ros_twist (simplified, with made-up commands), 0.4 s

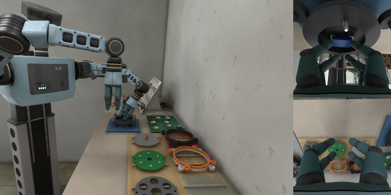R 516 13 242, 0 0 -100, -58 82 0, 29, tips 19 -23 131, 19 23 131, -19 23 131, -19 -23 131. L 335 312 71, -40 -34 -85, 65 -76 1, 38, tips 18 27 131, 19 -28 131, -19 -14 128, -19 14 129. Base. Camera 931 -463 422, -48 85 -23, 87 50 5

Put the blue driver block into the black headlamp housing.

right_twist: {linear: {x: 0.000, y: 0.000, z: 0.000}, angular: {x: 0.00, y: 0.00, z: 0.00}}
right_gripper: {position: 0.031}
right_thumb: {thumb_x: 0.000, thumb_y: 0.000, thumb_z: 0.000}
right_index: {index_x: 0.000, index_y: 0.000, index_z: 0.000}
right_middle: {middle_x: 0.000, middle_y: 0.000, middle_z: 0.000}
right_ring: {ring_x: 0.000, ring_y: 0.000, ring_z: 0.000}
left_twist: {linear: {x: -0.007, y: -0.006, z: -0.005}, angular: {x: 0.00, y: 0.00, z: 0.00}}
left_gripper: {position: 0.024}
left_thumb: {thumb_x: 0.000, thumb_y: 0.002, thumb_z: 0.001}
left_index: {index_x: 0.000, index_y: -0.005, index_z: 0.002}
left_middle: {middle_x: 0.000, middle_y: -0.003, middle_z: 0.001}
left_ring: {ring_x: 0.000, ring_y: 0.004, ring_z: -0.001}
cmd_vel: {linear: {x: 0.000, y: 0.000}, angular: {z: 0.000}}
